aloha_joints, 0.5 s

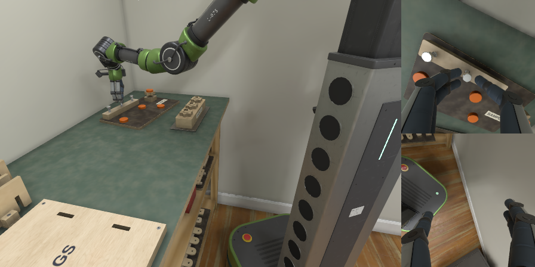R joints 7 -47 126 17 -91 29, 197 -210 767, 38 -11 -92, 69 -63 36, 126, tips 0 -75 146, 12 74 147, -12 74 147. L joints 45 39 58 35 -77 118, 580 637 896, 0 0 -100, 97 -25 0, 24, tips 0 21 145, 12 -20 146, -12 -20 146. Torso joints 642. Base. Camera -505 572 1241, 85 -26 -47, -29 -96 0
[0.787, 0.680, 1.011, 0.605, -1.337, 2.063, 0.19, 0.000, 0.021, 0.145, 0.012, -0.020, 0.146, -0.012, -0.020, 0.146, 0.115, -0.816, 2.196, 0.302, -1.581, 0.505, 1.00, 0.000, -0.075, 0.146, 0.012, 0.074, 0.147, -0.012, 0.074, 0.147, 0.642, 0.000, 0.000, 0.000]

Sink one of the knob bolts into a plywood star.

[0.787, 0.677, 0.995, 0.608, -1.319, 2.051, 0.11, 0.000, 0.015, 0.146, 0.012, -0.014, 0.147, -0.012, -0.014, 0.147, 0.116, -0.817, 2.196, 0.302, -1.581, 0.504, 1.00, 0.000, -0.075, 0.146, 0.012, 0.074, 0.147, -0.012, 0.074, 0.147, 0.642, 0.000, 0.000, 0.000]
